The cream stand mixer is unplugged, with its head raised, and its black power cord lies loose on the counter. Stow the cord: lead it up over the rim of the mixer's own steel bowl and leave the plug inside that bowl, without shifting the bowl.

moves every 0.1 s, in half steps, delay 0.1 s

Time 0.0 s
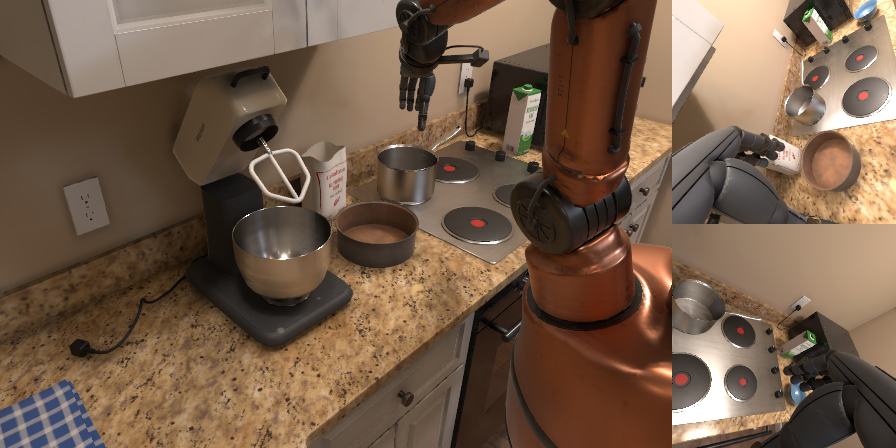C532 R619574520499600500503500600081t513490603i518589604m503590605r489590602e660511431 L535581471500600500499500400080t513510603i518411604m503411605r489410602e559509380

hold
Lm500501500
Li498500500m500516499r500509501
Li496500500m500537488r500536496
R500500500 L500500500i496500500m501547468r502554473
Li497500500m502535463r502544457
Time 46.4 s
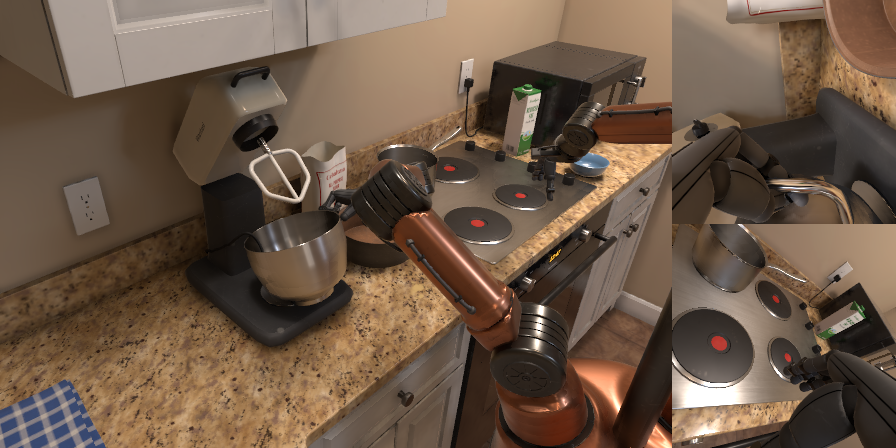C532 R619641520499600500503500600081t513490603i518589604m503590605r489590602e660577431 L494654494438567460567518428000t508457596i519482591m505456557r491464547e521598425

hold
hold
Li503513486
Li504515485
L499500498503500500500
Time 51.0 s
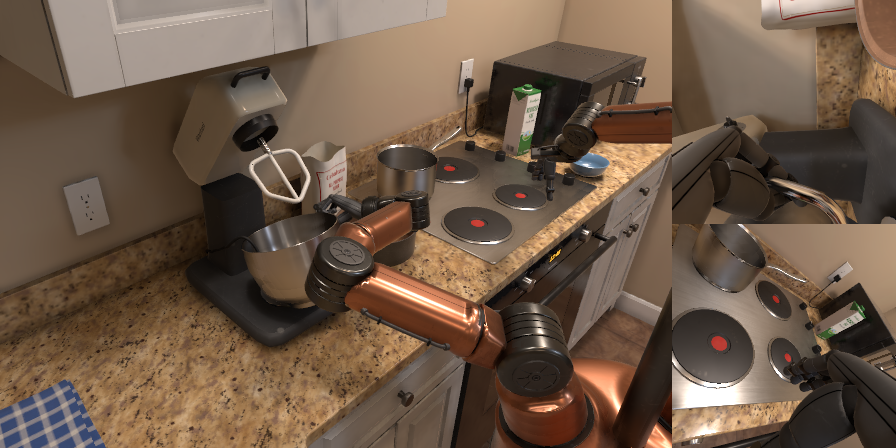C532 R619641520499600500503500600081t513490603i518589604m503590605r489590602e660578431 L489655496422559480552545428000t509456596i519482591m505454559r491464546e504622420

Le537424503
Le542428506
L500500500i504515483e545434509
Le548440509
Le546446510
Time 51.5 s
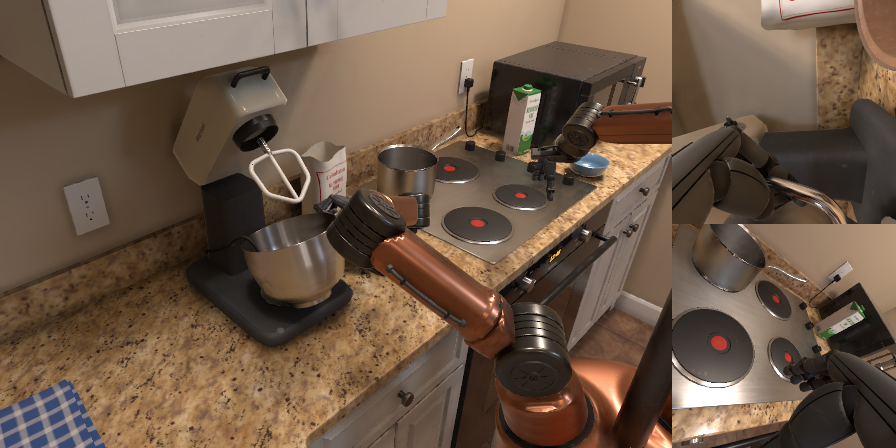C532 R619641520499600500503500600081t513490603i518589604m503590605r489590602e660577431 L489655496422559480552545428000t509456596i519482591m505454559r491464547e515603422

Le546454510
Li503514484e539464511
Li503514485
Lt506487493i502510491
hold
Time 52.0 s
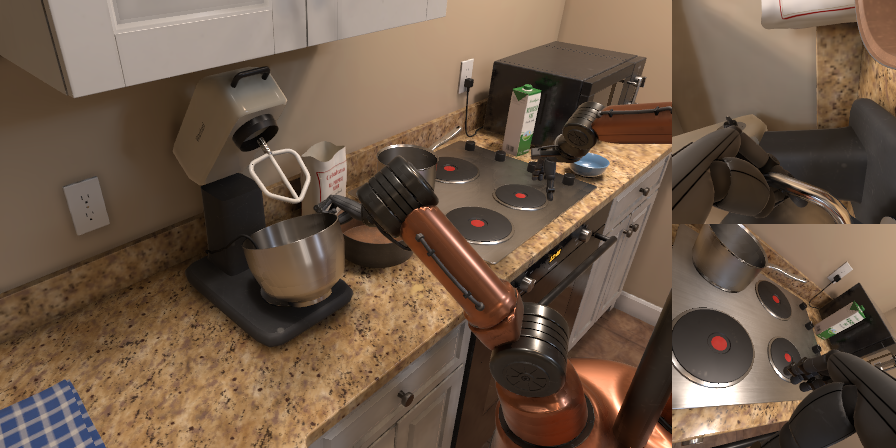C532 R619641520499600500503500600081t513490603i518589604m503590605r489590602e660577431 L489655496422559480552546428000t510453595i519481592m505455558r491464547e523596423

Li503512488
Li503514486
hold
Rt503501501i500502499
Rt526517502i501508496m500506499r500502499
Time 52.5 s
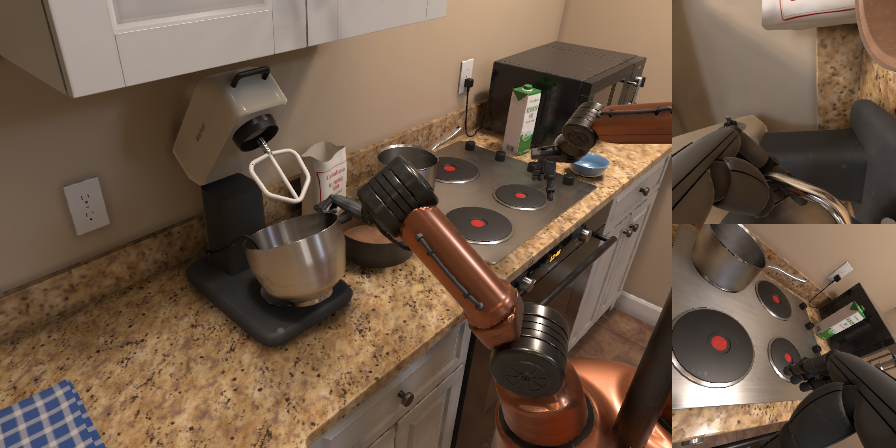C532 R619641520499600500503500600081t513490603i518589604m503590605r489590602e660577431 L489655496422559480552545428000t510452595i518480593m505455558r491464547e523596423

Rt547543492i503522488m500515496r499510496
Rt546566476i504528481m500529488r498517493
Rt517575462i504524481m500529486r496527483
Rt491558466i502513488m500518489 Li503513487
Rt483533480i501505494m501509492
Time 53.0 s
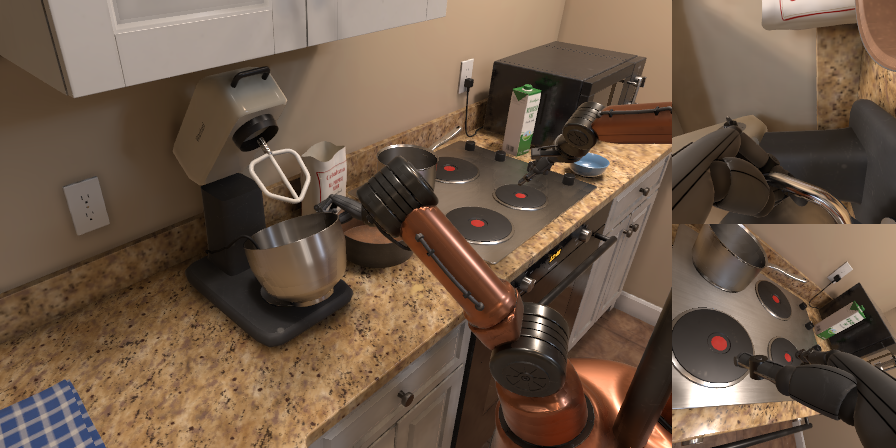C532 R619641520499600500503500600035t562572572i522617586m503623592r486617588e660577431 L489655496422559480552545428000t510452595i519481592m505455558r491464547e523596423

Rt487514492i500503496m501506494r499505495
Rt493506497 Lt506486490i504512487
Rt495503499r500501498 Lt506485490i503513487
Rr500502498 Li503512488
R499500498 Lt506487492i503511489
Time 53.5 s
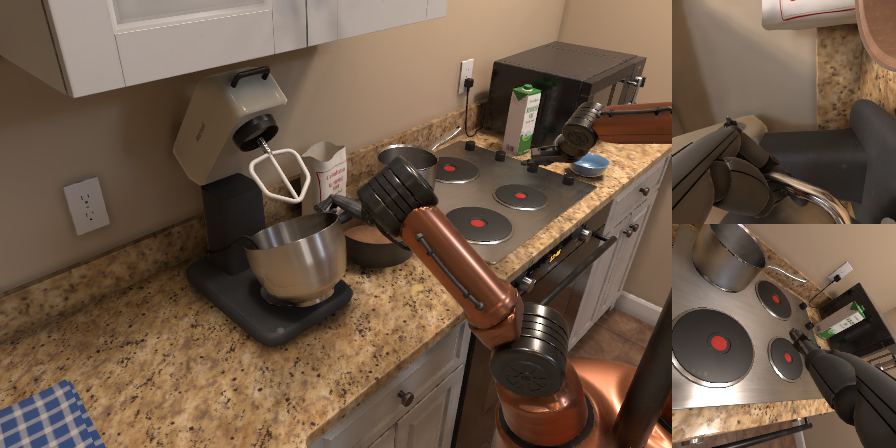C532 R619641520499600500503500600024t548587563i522617586m504629586r485621583e660577431 L489655496422559480552545428000t510451594i519481592m505455558r491464547e523596423

R488508486503492500500r500501498 Li503512488
R474518473504484502500r500501498
R460526460507476502500
R452534454508470503500r500502498
R447538448508466503500i501503497
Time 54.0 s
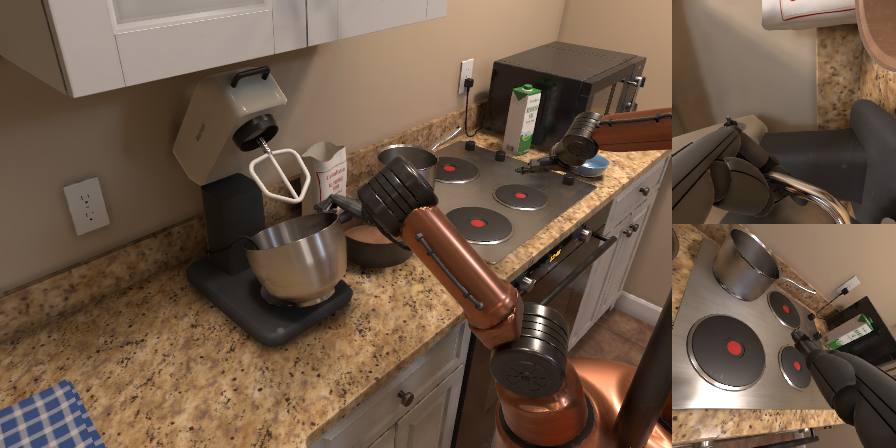C532 R612645514498600504489496599023t547587563i522617585m504629586r485620584e660576427 L489655496422559480552545428000t510451594i519481592m505455558r491464547e523596423

R446538447508466503500 Li503512488
R446538447508466506500r500502498
R446538447508466506500i500502497
R446540447507466505500i500502497
R444540448505466506500
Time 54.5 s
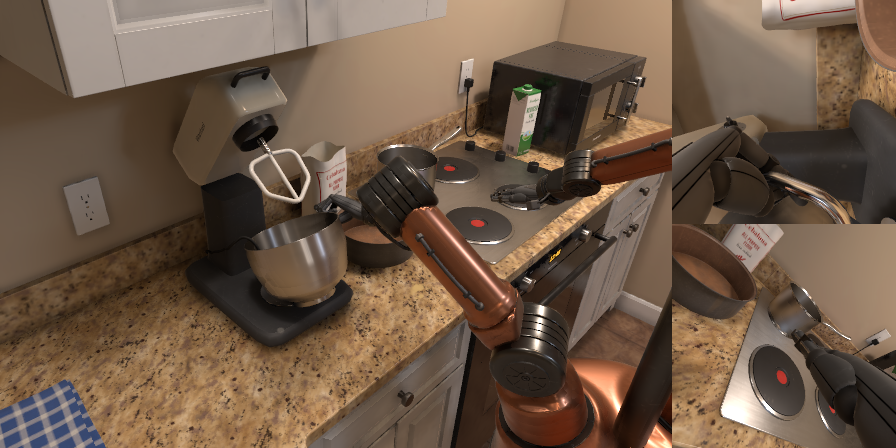C532 R597656500492599511459487590025t547587563i522620583m504629586r485623581e656575423 L489655496422559480553545428000t510451594i519481592m505455558r491464547e523596423

R446544447504466507500
R444542445504466507500i500502498
R443536446505466509500
R444534451505466509500
R442534452505466509500i500502497
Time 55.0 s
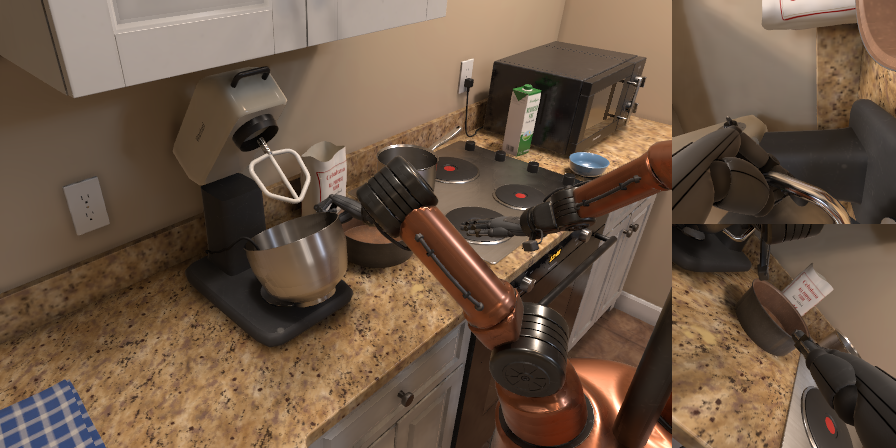C532 R581666486481597512433478571025t547587563i522621581m504629586r485623581e633578413 L489655496422559480553545428000t510451594i519481592m505455558r491464547e523596424

R441534451505466509500
R437532449504466510500e460522506
R434530449504468510500e464522513
R433528450504468510500i500501498e460524509
R431526451502470509500 Li503511489
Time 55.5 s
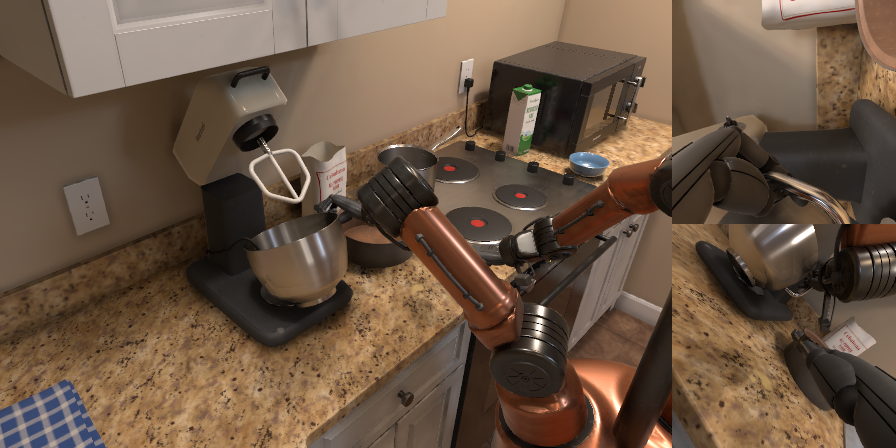C532 R562676472469595509416468543025t547587563i522620582m504629586r485623581e621584413 L489655496422559480552545428000t510451594i519482591m505455558r491464547e523596423

R436524455504474507500
R445518461504478507500i500501498
R454512469502482506500i501502497
R463508476503488503500e478516493
R478504484501492502500e485510492
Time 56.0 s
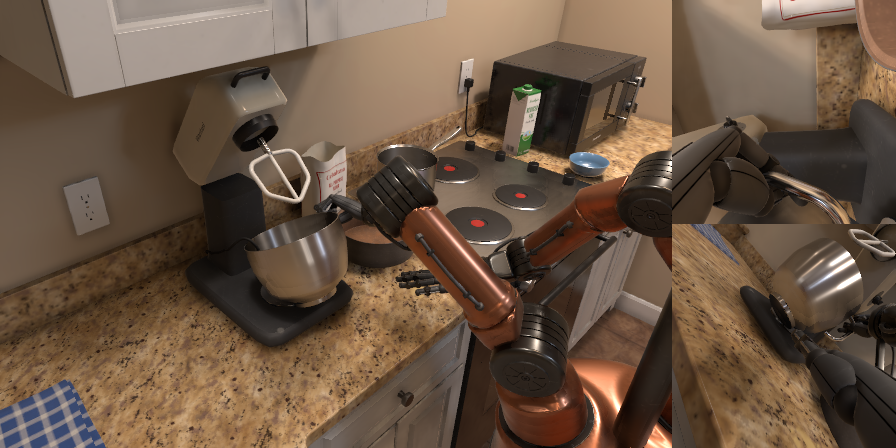C532 R547681462463593505411463525024t547587563i522619583m504629586r485623581e613590413 L489655496422559480553545428000t510451594i519482592m505455558r491464547e523596423

R492500494
hold
hold
R472498490503496503500
R442498479505490503500
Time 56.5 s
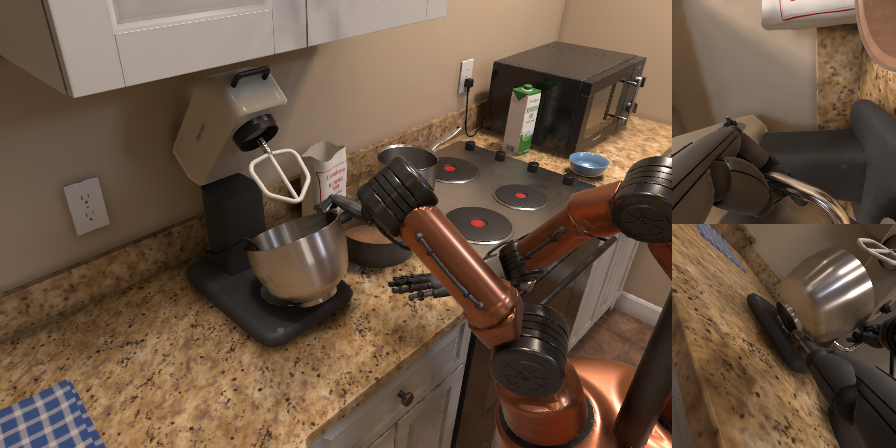C532 R545681461462593505410462524024t547587563i523619583m504629586r485623581e611591412 L489655496422559480553545428000t510451594i519482591m505455558r491464547e523596423

R425498475505486503500
R421496479504486505500e471528494
R424496486504490505500
R434496491504492505500
R449496499503496503500
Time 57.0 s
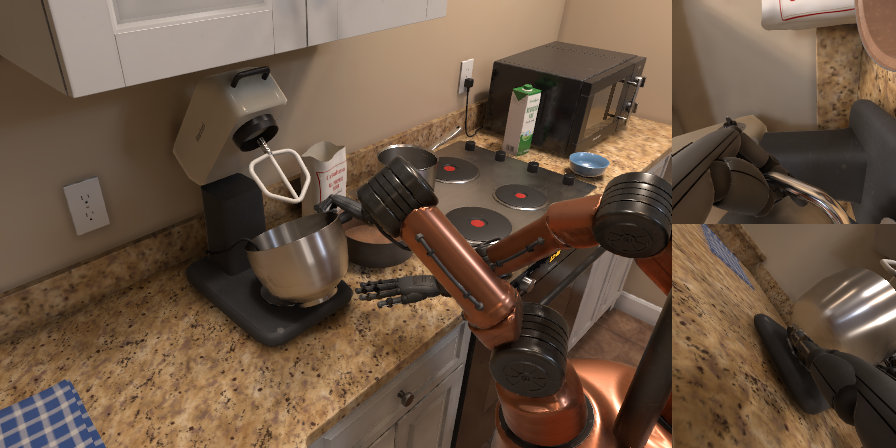C532 R523680455458591505410458511024t547587563i523619583m504629586r485623581e604598412 L489655496422559480553545428000t510451594i519482591m505455558r491464547e523596423

R461496504501498502500
R479496503 Li502511490
hold
R500500500m499501499 Li503512488
Li504514485
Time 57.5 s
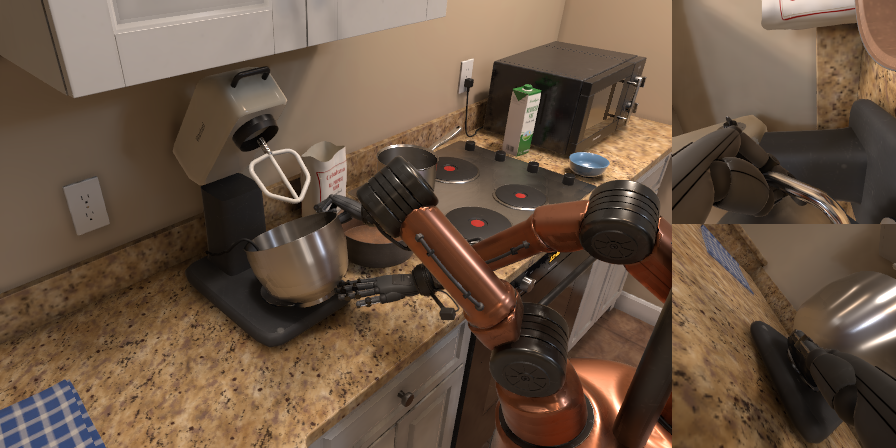C532 R518679456458591505410458510024t547587563i523619583m504629586r485623581e602600413 L489655496422559480553545428000t510451594i518480593m505455558r491464547e523596423

hold
R496500498m499501499 Li503512487
R490500498 Li503511489
R489500499500498500500m499500499 Li502511490
R490502501
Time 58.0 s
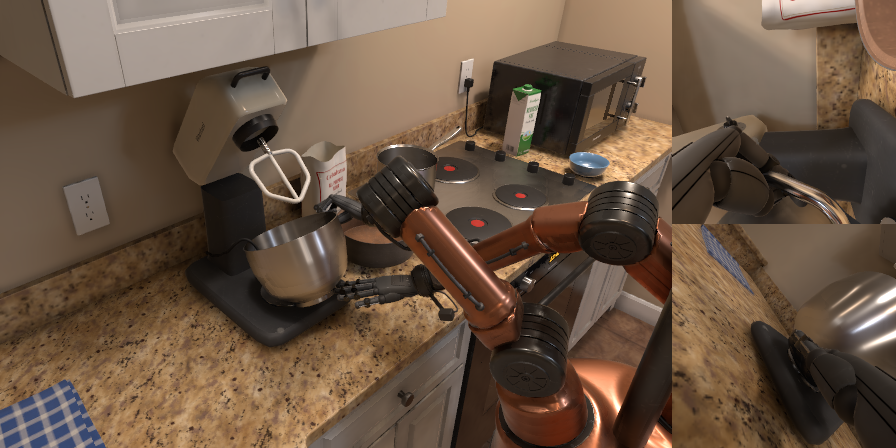C532 R517680456458590504410457509025t547587563i523619583m504629586r485623581e602601413 L489655496422559480552545428000t510451594i519481592m505455558r491464547e523596423

R490504504m499500498 Li503512488
R490506506m499500499 Li504514485
R490506506
R492506507m499502498 Li503512487
R492506507m498502498r500500499 Li503511489
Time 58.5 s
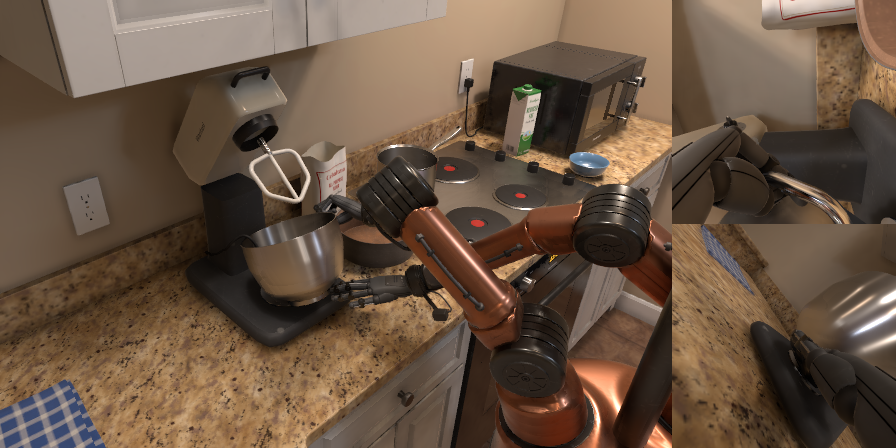C532 R514681457457590504410457508024t547587563i523619583m505629585r485622581e600603415 L489655496422559481552546428000t510451594i519482591m505455558r491464547e523596423

R491504508i500502498r500501499 Li502511490
R491504508i500502497m497501499
R491504508m496501500 Li503512488
R491506508i500502497r500500499e492510499 Li504514485
R491506508i500502498m494499501
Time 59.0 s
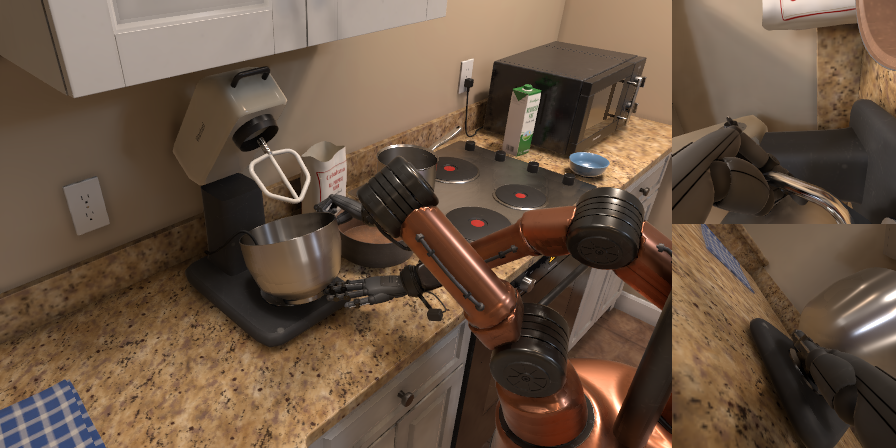C532 R512682458458590504410457508025t547587563i522620583m506630585r486623581e599606416 L489655496422559481552546428000t511451594i519481592m505455558r491464547e523596423

R491504508i500502497m494500500r500499500 Li503512488
R492506509r500500501
R492506509m495500500
R492504509i500499501m495500499
R492504507i500499501r500499501
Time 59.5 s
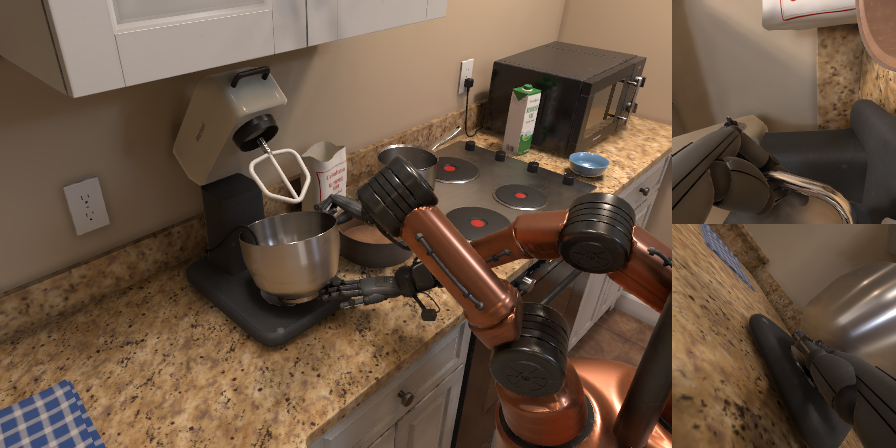C532 R510684460458590504410457508025t547587563i523621580m504628587r486622582e597608418 L489655496422559480552546428000t511450594i519481592m505455558r491464546e523596424

R492504507r499500500
R491504508
R491506508
R491504508r500499501
R492504507
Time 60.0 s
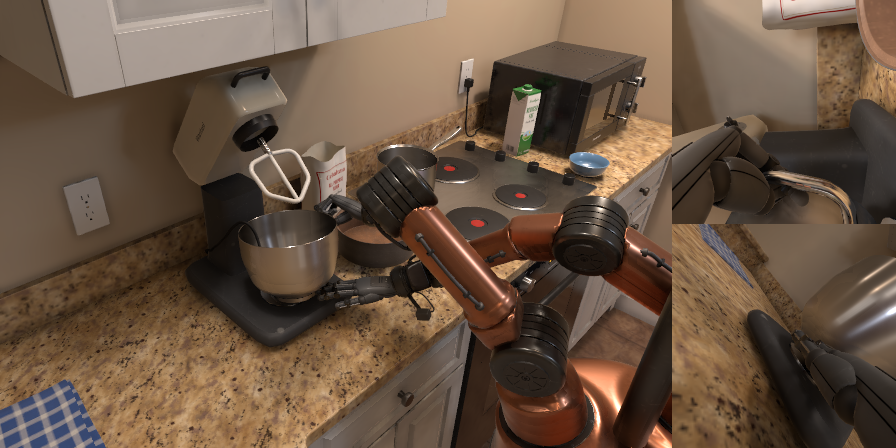C532 R507685461458591504410458508024t547587563i522620581m502627587r485621583e596611419 L489655496422559480552546428000t511450594i519482592m505455558r491464546e523596424

R492504507m498501499r500500499
R491504508500502500500
R491504508m498501498
R492504507m498502498
R492506507
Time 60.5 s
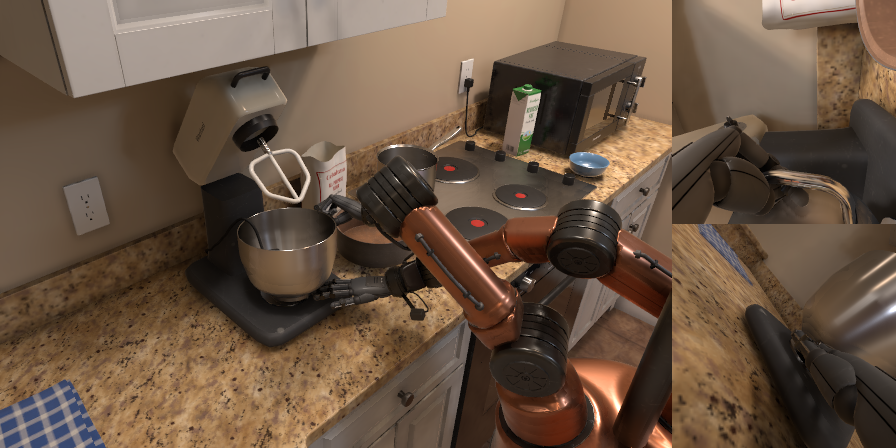C532 R505687463458591505410458508024t547587563i522620581m503627587r485621582e595613421 L489655496422559480552546428000t511450594i519482591m505455558r491464546e523596424

R492506507m498502498
R491504508m499502497 L500500500500500500500
R491504508m499502497 Li503511490
R492504507m499503497 Li502511490
R495502504m499502498 Li503512489
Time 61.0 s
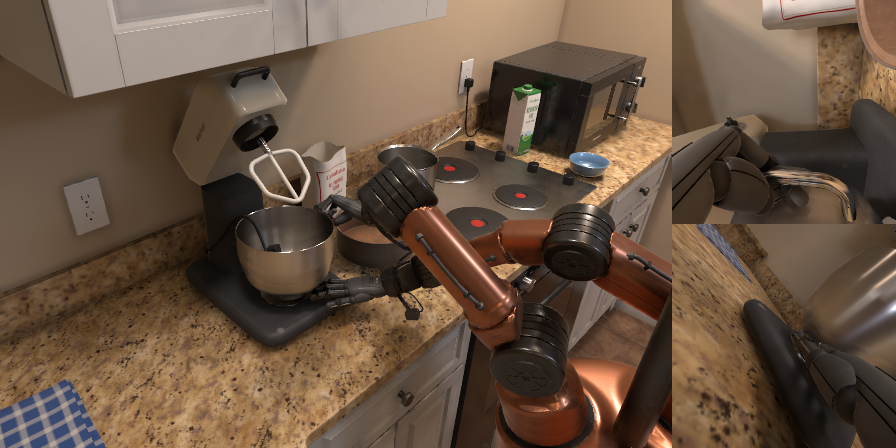C532 R503688465458591505410458508025t547587563i522620581m503629586r485621582e594616423 L489655495422559481552546428000t511450594i519480593m505455558r491464546e523596423

Rm499502497 Li503514486
Rm499503496 Lt505489493i504515485
Rm499502497
Rm500502497
R502498499
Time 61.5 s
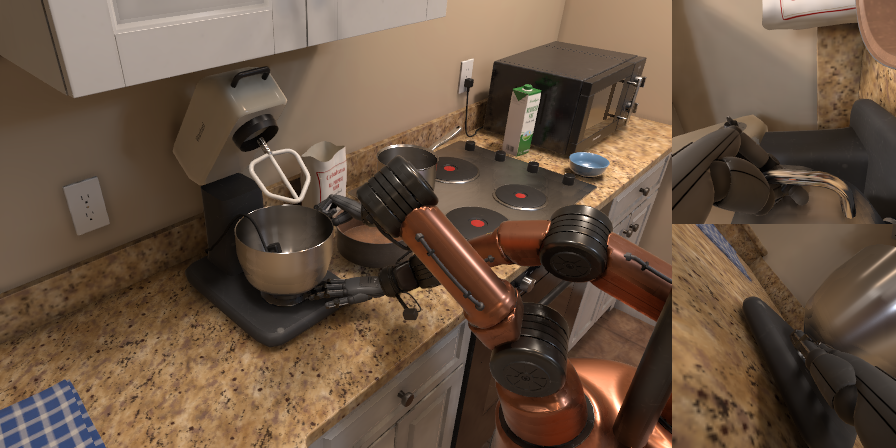C532 R503688465458591504410458509025t547587563i522620581m503629585r485621582e594616423 L489655495422559481552546428000t511450594i519480593m505455558r491464546e523596423

R502500499m500501499 L499500498
R502500499 L499500496e492506494
R502500499 L499500496i503513487e489508494
R503500500 L497500497e493506495
R504500499m500502498 L497500497
